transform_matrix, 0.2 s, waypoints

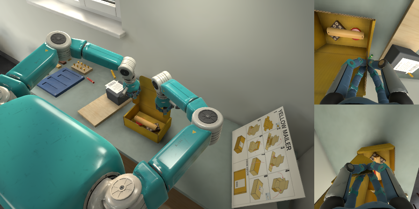R 528 -94 978, 17 -3 -99, -58 81 -12, 2, tips 0 -8 121, 9 0 122, 0 7 122, -8 0 122. L 522 100 979, 17 3 -98, -80 59 -12, 3, tips 0 8 122, 8 0 121, 0 -8 122, -8 0 121. Base. Camera -54 -404 1699, 59 36 -72, 55 -83 3
right matrix: -0.798 -0.579 0.168 0.528 -0.591 0.806 -0.032 -0.094 -0.117 -0.125 -0.985 0.978; gripper: 0.002; thumb: 0.000 -0.008 0.121; index: 0.009 0.000 0.122; middle: 0.000 0.007 0.122; ring: -0.008 0.000 0.122
left matrix: -0.574 -0.800 0.174 0.522 -0.809 0.587 0.028 0.100 -0.125 -0.124 -0.984 0.979; gripper: 0.003; thumb: 0.000 0.008 0.122; index: 0.008 0.000 0.121; middle: 0.000 -0.008 0.122; ring: -0.008 0.000 0.121
base: 0.000 0.000 0.000

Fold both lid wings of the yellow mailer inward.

right matrix: -0.817 -0.513 0.264 0.519 -0.541 0.840 -0.041 -0.093 -0.201 -0.177 -0.964 0.972; gripper: 0.000; thumb: 0.000 0.000 0.116; index: -0.007 0.000 0.112; middle: 0.000 -0.009 0.112; ring: 0.008 0.000 0.112
left matrix: -0.509 -0.819 0.266 0.513 -0.843 0.537 0.038 0.097 -0.174 -0.204 -0.963 0.972; gripper: 0.000; thumb: 0.000 -0.004 0.114; index: -0.005 0.001 0.113; middle: 0.000 0.008 0.112; ring: 0.005 0.001 0.113
